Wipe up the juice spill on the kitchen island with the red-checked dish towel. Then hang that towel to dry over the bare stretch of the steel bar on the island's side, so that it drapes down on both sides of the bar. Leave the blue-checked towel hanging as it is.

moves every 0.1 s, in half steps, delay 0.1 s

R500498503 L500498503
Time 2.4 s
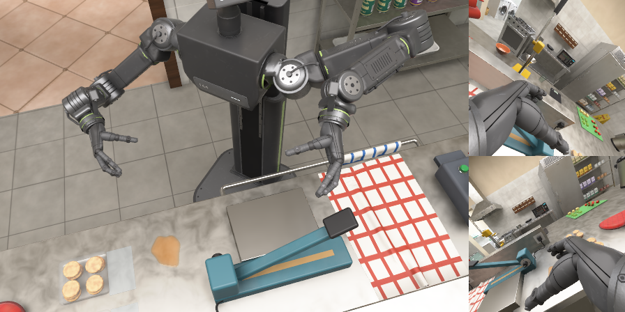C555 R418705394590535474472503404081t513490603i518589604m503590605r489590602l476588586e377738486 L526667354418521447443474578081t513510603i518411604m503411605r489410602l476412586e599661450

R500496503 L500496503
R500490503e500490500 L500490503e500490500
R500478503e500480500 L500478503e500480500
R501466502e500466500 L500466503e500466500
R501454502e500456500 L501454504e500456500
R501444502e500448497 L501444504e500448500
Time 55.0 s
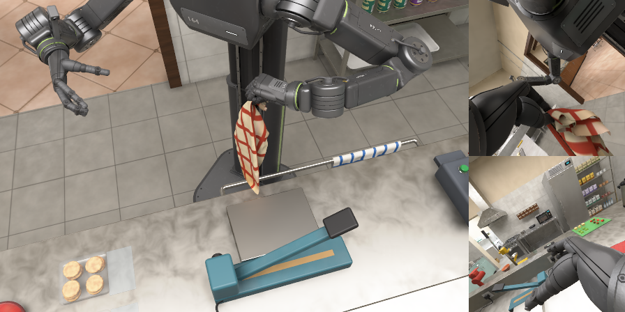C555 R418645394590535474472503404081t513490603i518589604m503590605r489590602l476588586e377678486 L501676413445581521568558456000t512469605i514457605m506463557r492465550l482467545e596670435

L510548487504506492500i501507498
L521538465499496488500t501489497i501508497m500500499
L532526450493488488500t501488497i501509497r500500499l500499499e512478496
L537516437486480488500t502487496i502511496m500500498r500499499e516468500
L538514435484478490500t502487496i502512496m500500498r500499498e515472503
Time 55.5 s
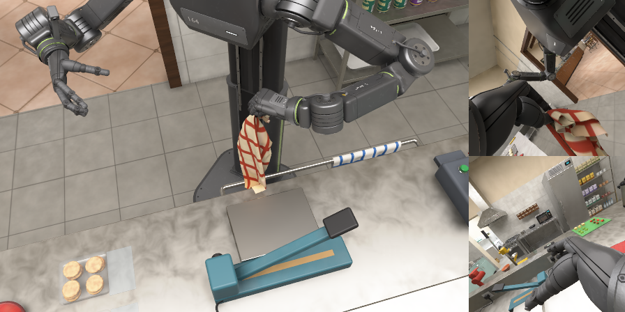C555 R418645394590535474472503404081t513490603i518589604m503590605r489590602l476588586e377678486 L503685409450584523571554456000t512468605i514456606m506463556r492465550l482466545e596669433

L535524441486474488500t502486495i502513495m500500498l500499498
L530540454486470488500m500499498r499499498
L519562475490468490500e494526553
L508578497492468493500i502513495
L500588513495468494500m500500499
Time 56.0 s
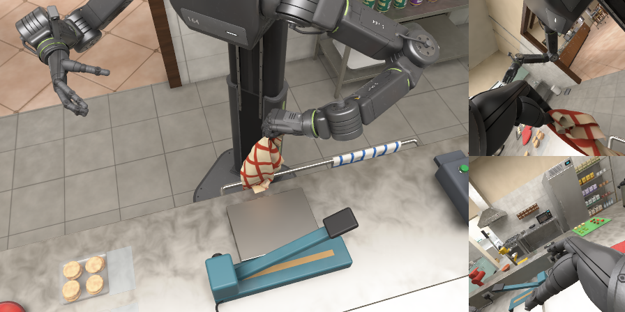C555 R418645394590535474472503404081t513490603i518589604m503590605r489590602l476588586e377678486 L510692396454589505583545466000t512468605i514457605m506462553r491464547l482465543e598667438

L498592520496468495500
L498586520496468495500
L498578517495472497500
L498562514495478497500
L499548511498484497500
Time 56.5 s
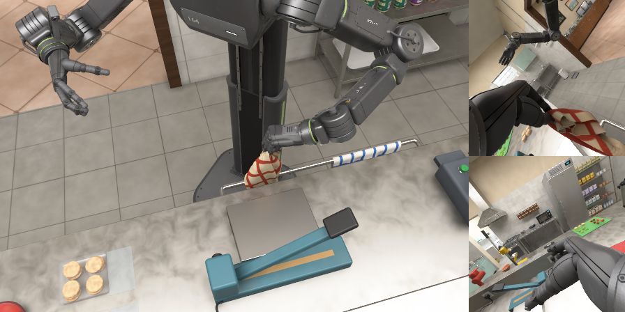C555 R418645394590535474472503404081t513490603i518589604m503590605r489590602l476588586e377678486 L510711399457590492590541485000t512468605i514457605m506462553r491464547l481465543e595673453

L501528507499490498500
hold
Lt502488497i502509497
Lt501491498i501507498m500500501r500501501l501501501
L500498503m500501503r500501502l501501502
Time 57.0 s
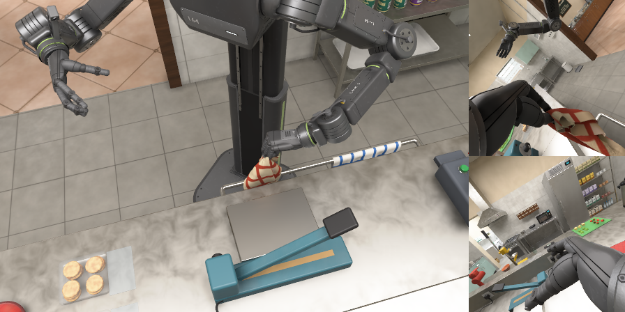C555 R418645394590535474472503404081t513490603i518589604m503590605r489590602l476588586e377678486 L510717399459590488591540491000t512468605i514457605m506462553r491464547l481465543e594674457

Lt501491497
Lm500501503r500500502
Ll500500501
hold
hold
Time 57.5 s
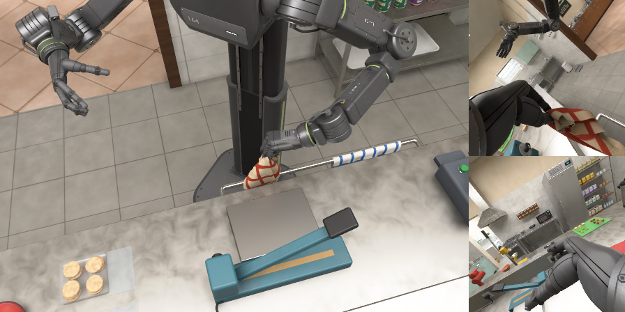C555 R418645394590535474472503404081t513490603i518589604m503590605r489590602l476588586e377678486 L510717400459590488591540491000t512468605i514456606m506463556r491465550l482466545e594674457

hold
hold
hold
hold
hold
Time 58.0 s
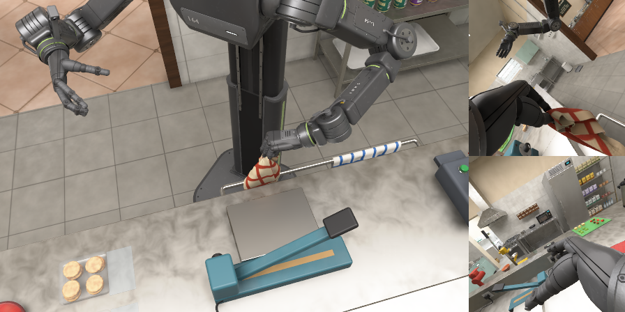C555 R418645394590535474472503404081t513490603i518589604m503590605r489590602l476588586e377678486 L510717400459590488591540491000t512468605i514456606m506463556r491465550l482466545e594674457

hold
hold
hold
hold
hold
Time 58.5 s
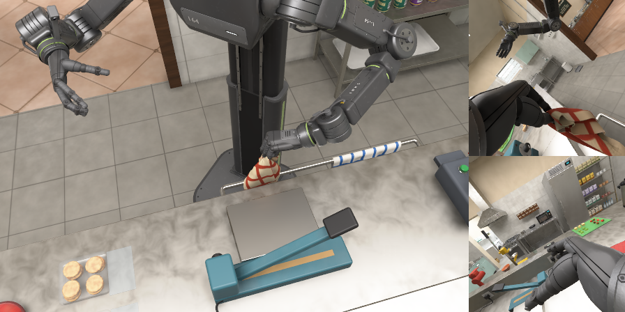C555 R418645394590535474472503404081t513490603i518589604m503590605r489590602l476588586e377678486 L510717400459590488591540491000t512468605i514456606m506463556r491465550l482466545e594674457

hold
L498518517500498500500
L494538531502496499500
L490562549504494499500
L487574561506494501500t501490497i501508497
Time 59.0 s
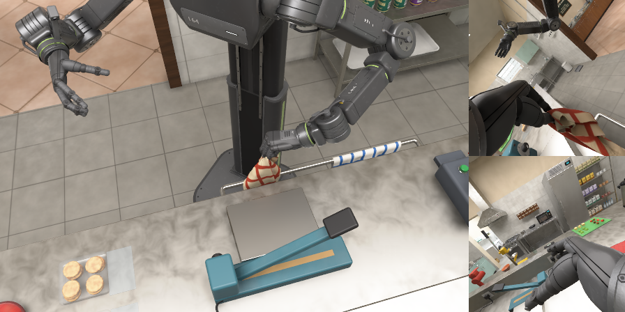C555 R418645394590535474472503404081t513490603i518589604m503590605r489590602l476588586e377678486 L509720401459590488591540492000t512468605i514456606m506463556r491465550l482466545e593675459

L485578571t502489497i502509497
L482576578503498500500t502488496i502510496m500499499r500500499
L482570583502502499500t502487496i502512496m500499498l501500499
L479562590500508497500t502486495i502513495r500500498l500499498
L476552595499514498500t502485495i502514495m500500498
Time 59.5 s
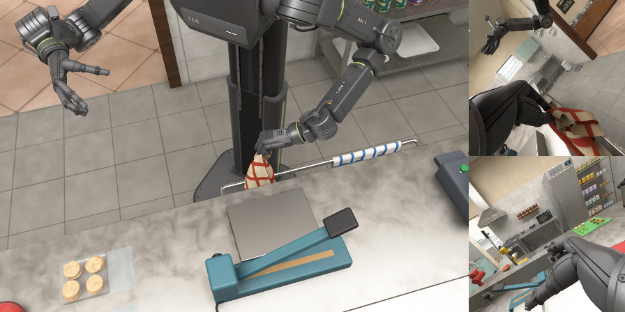C555 R418645394590535474472503404081t513490603i518589604m503590605r489590602l476588586e377677486 L506736415459591489591541495000t512467605i514456606m506463556r491465550l482466545e588678470

L476546598496516498500m500500498r500499498
L476550595497514500500
L478558591497512500500
L479570580498504501500e461516541
L482580570500498500500l500500499e451522541
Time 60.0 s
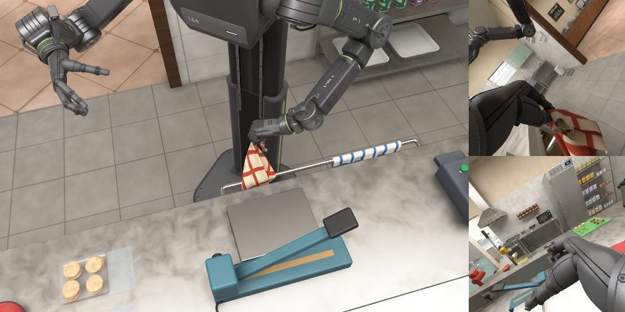C555 R418645394590535474472503404081t513490603i518589604m503590605r489590602l476588586e377678486 L501747435459591491591540486000t512467605i519458605m506462553r491464547l481465543e583678478

L485590558501492502500t502485495e443528540
L488596550501488502500e440534530
L491602540500488500500t503485495e449538510
L492604532498490497500i497511495e457540491
L496602521495494494500e469544471
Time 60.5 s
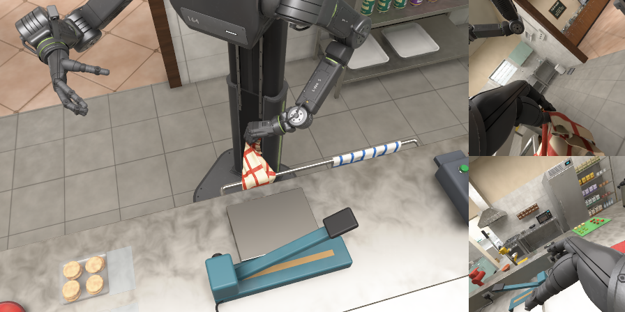C555 R418645394590535474472503404081t513490603i518589604m503590605r489590602l476588586e377678486 L497766447458590489591541491000t509466605i519459605m506462553r491464547l481465542e572684486

L499598511491500489500t505486496i497511495e473544463
L503596500488504484500e474544457
L502592493485510481500t506486496e472544451
L503592488484512480500e467542449
L505590483483514478500t508486496e465542446
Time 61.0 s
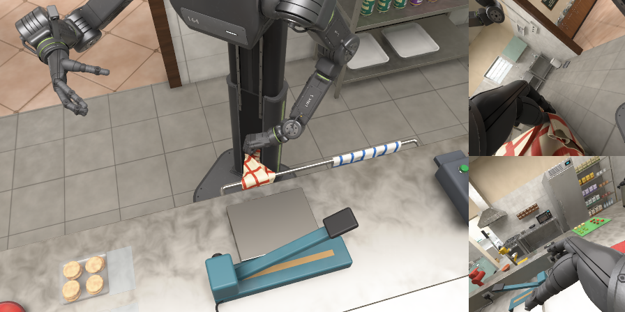C555 R418645394590535474472503404081t513490603i518589604m503590605r489590602l476588586e377678486 L497788449465592482594534489000t506465604i518461604m506462553r491464547l481465542e565694479

L505584483484514480500
L505576483485514481500
L504562489489512483500
L504546492492508486500t508486496
L502528496
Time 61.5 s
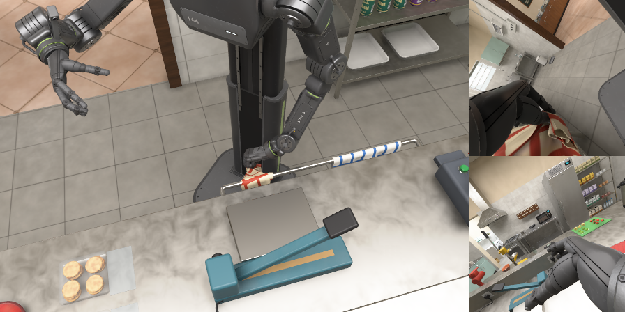C555 R418645394590535474472503404081t513490603i518589604m503590605r489590602l476588586e377677486 L498805446476594475595519476000t506465604i517461604m506462553r491464547l481465542e555702469

L502512499498502497500t508487497i499509496
Lt507491498i498506497l501500501
Lt507492498i498505498m500500502r500501501l501501502
Lm500501503r500501502
L501500502r500501502l501501502
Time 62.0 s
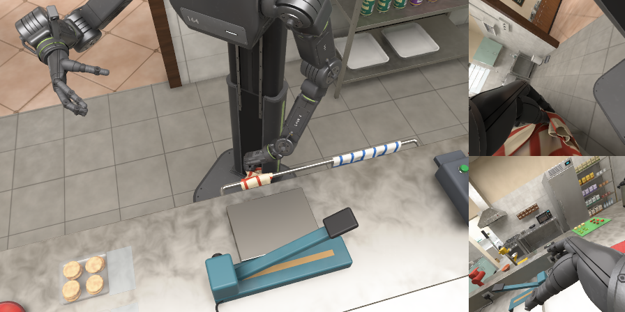C555 R418645394590535474472503404081t513490603i518589604m503590605r489590602l476588586e377678486 L498809445478594473595515474000t504464604i515459605m506462553r491464547l482465543e553703468

Lr500501502
Lm500500501
Lm500500501l500500501
hold
hold
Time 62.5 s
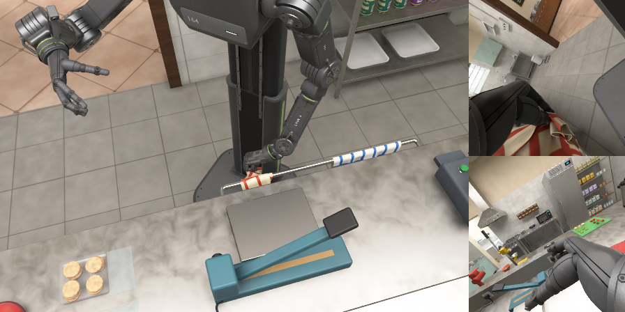C555 R418645394590535474472503404081t513490603i518589604m503590605r489590602l476588586e377678486 L498809445478594473595515474000t504465604i515460605m506463556r492465550l482466545e553703468

hold
hold
hold
hold
hold
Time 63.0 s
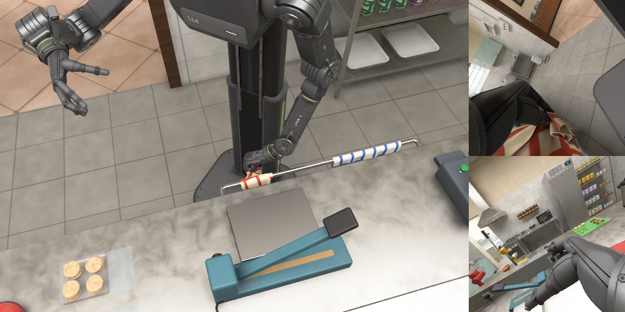C555 R418645394590535474472503404081t513490603i518589604m503590605r489590602l476588586e377678486 L498809445478594473595515474000t504465604i515460605m506463556r492465550l482466546e553703468

hold
hold
hold
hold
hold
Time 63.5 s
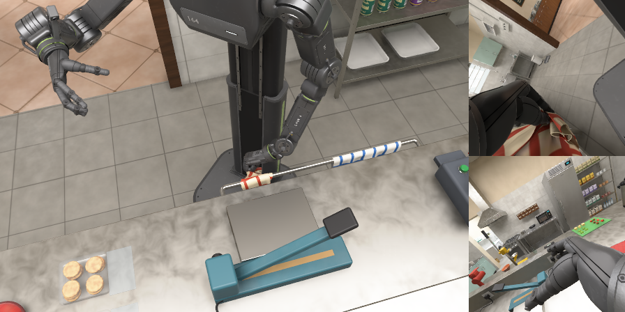C555 R418645394590535474472503404081t513490603i518589604m503590605r489590602l476588586e377678486 L498809445478594473595515474000t504465604i515460605m506463556r492465550l482466546e553703468

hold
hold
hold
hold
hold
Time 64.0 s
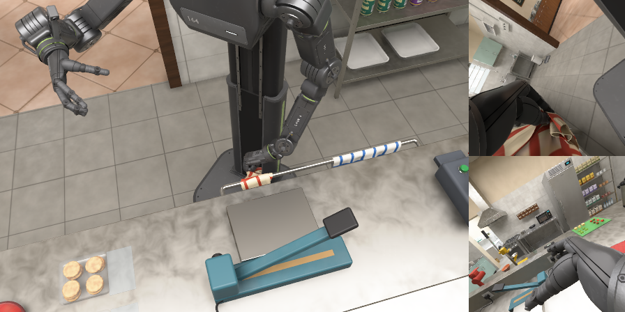C555 R418645394590535474472503404081t513490603i518589604m503590605r489590602l476588586e377678486 L498809445478594473595515474000t504465604i515460605m506463556r492465550l482466546e553703468

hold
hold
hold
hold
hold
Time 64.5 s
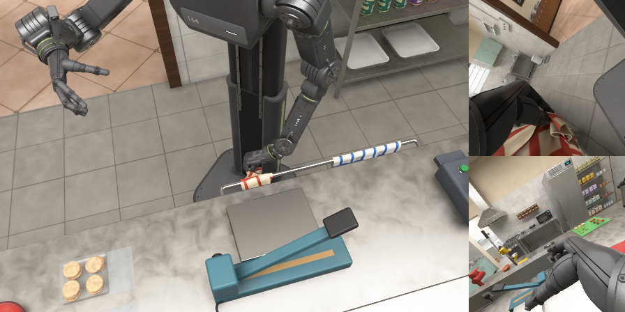C555 R418645394590535474472503404081t513490603i518589604m503590605r489590602l476588586e377678486 L498809445478594473595515474000t504465604i515460605m506463556r492465550l482466546e553703468

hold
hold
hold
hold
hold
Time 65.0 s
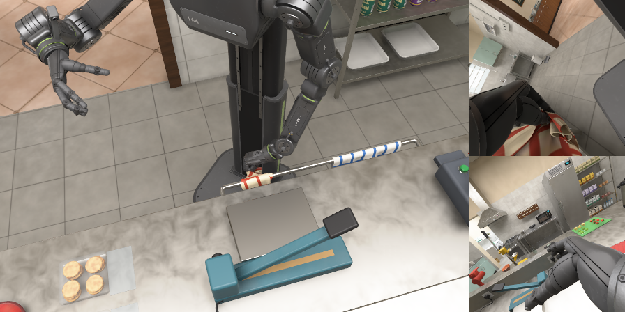C555 R418645394590535474472503404081t513490603i518589604m503590605r489590602l476588586e377678486 L498809445478594473595515474000t504465604i515460605m506463556r492465550l482466546e553703468

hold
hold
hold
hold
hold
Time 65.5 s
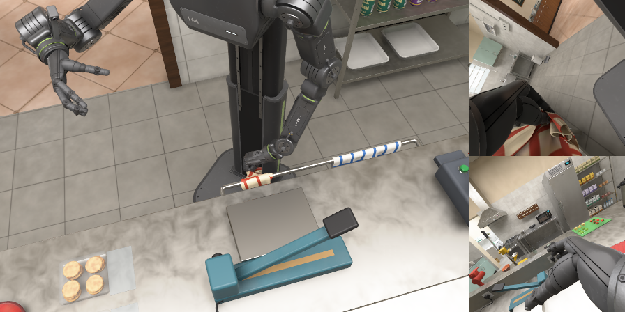C555 R418645394590535474472503404081t513490603i518589604m503590605r489590602l476588586e377678486 L498809445478594473595515474000t504465604i515460605m506463556r492465550l482466546e553703468

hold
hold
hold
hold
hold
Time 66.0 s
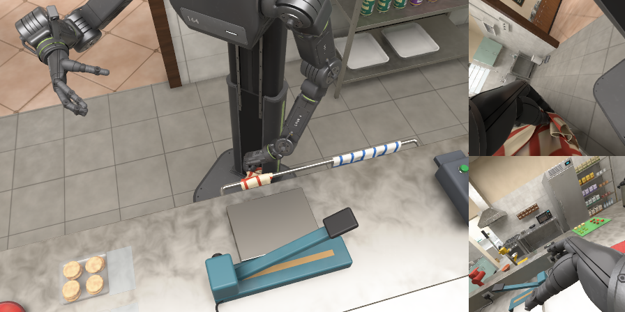C555 R418645394590535474472503404081t513490603i518589604m503590605r489590602l476588586e377678486 L498809445478594473595515474000t504465604i515460605m506463556r492465550l482466546e553703468

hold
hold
Lt509493499i500505498m500500501
Lt509502501i499496501m500500502r500500502l500500501
L501498502t509516502i498481502m500500504r500501503l501501502
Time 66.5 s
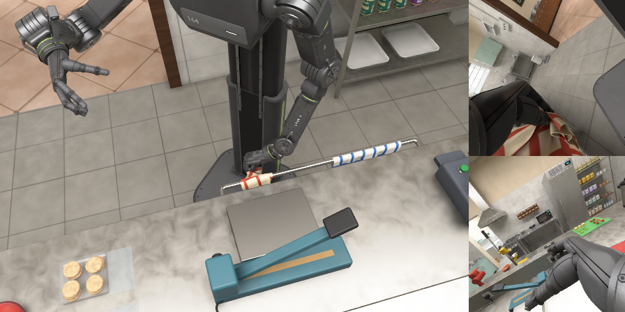C555 R418645394590535474472503404081t513490603i518589604m503590605r489590602l476588586e377678486 L498809445478594473595515474000t503465604i515460605m506463557r492465550l482466546e553703468

Lt509523500i498473501m500500505r500502503l501501503
Lt507523499i499472499r500501503
Lt502513498i500485498
Li500495499l500500501
Li500501500r500499501l500500501
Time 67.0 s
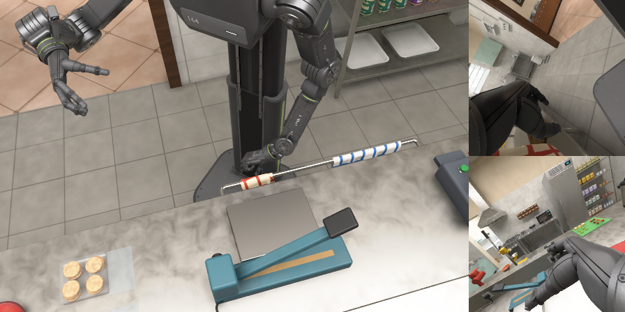C555 R418645394590535474472503404081t513490603i518589604m503590605r489590602l476588586e377678486 L498808445478594473595515474028t513488604i513432605m506463562r492467554l482467549e553703468

Ll500500501
hold
Lt500503501i500497500
L503498500t500506501i500493500
L503494500t500503500i500496500
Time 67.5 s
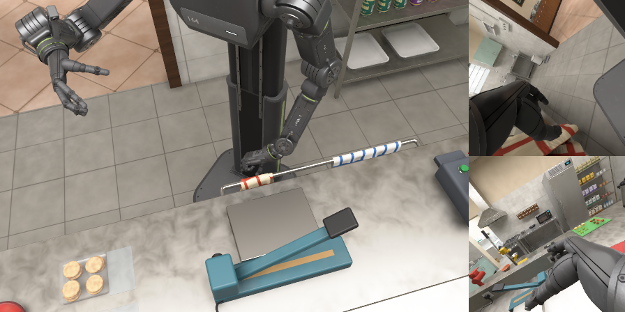C555 R418645394590535474472503404081t513490603i518589604m503590605r489590602l476588586e377678486 L498808445478594473595515474029t513490604i513432605m506463562r492466555l482467550e553703468

L501490502t500507500i500493500
L500484503t500503500i500497500
L499478506t500508500i500492500
L501466507t500502500i500498500
L500444510t500507500i500494500
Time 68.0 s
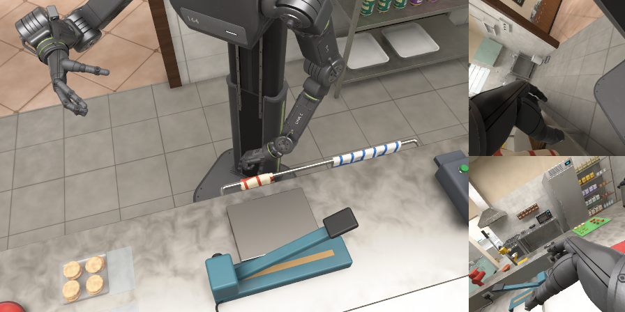C555 R418645394590535474472503404081t513490603i518589604m503590605r489590602l476588586e377678486 L498806445478594473595515474042t513498605i513423605m506463562r492466555l482467550e556702469

L499424508502496503500t500504500i500497500
L499406506506492508500t500508499i500492499
L502394499511486514500t500508499i500493499
L505380491516482520500
L508370484520476525500e578438505
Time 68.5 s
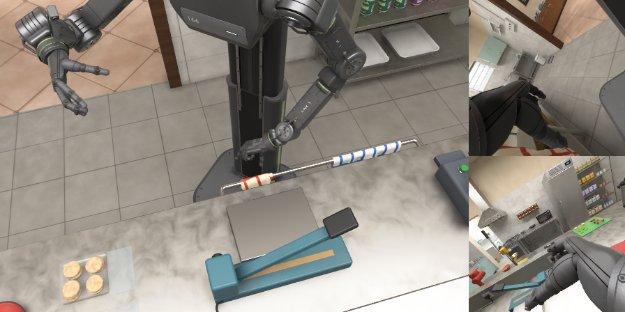C555 R418645394590535474472503404081t513490603i518589604m503590605r489590602l476588586e377678486 L498791446477594475596518478056t513507604i513413605m506463562r492466555l482467550e570694469

L510362477522474528500e570432511
L509362475522472528500e560432518
L509370475521474527500i500498499e550434522
L508384478520476525500e539442523
L506408482516480520500e527452522
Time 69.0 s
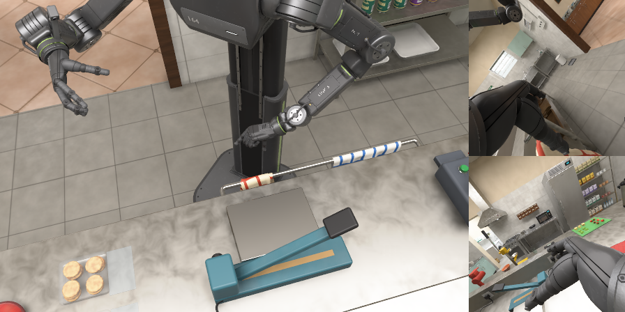C555 R418645394590535474472503404081t513490603i518589604m503590605r489590602l476588586e377678486 L499763443464592485593536500060t513511603i513413605m506463562r492466555l482467550e586680469

L504432486512484516500i500497499e518466519
L502462493e507480515
L502482496e500492510
Le498498507
hold
